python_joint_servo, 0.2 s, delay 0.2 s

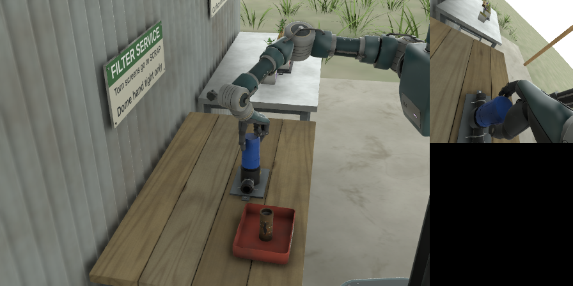R joints 98 13 -115 65 -71 110 1, 555 -90 158, -1 1 -100, -68 -74 0, 65, tips 15 7 125, 24 86 126, 6 87 126, -9 39 65, -22 39 59. Torso joints 722. Camera 699 1223 898, -2 -87 -49, -100 3 -2
arm.servo_j([1.717, 0.218, -2.003, 1.142, -1.248, 1.916, 0.016])
arm.gripper.move(0.065)
arm.move_thumb(0.015, 0.007, 0.125)
arm.move_index(0.024, 0.086, 0.126)
arm.move_middle(0.006, 0.087, 0.126)
arm.move_ring(-0.009, 0.039, 0.065)
arm.move_little(-0.022, 0.039, 0.059)
torso.move(0.722)

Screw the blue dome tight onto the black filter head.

arm.servo_j([1.843, 0.312, -2.084, 1.585, -1.656, 1.690, -0.583])
arm.move_index(0.024, 0.086, 0.125)
arm.move_ring(-0.009, 0.040, 0.065)
arm.move_little(-0.021, 0.039, 0.059)
torso.move(0.720)
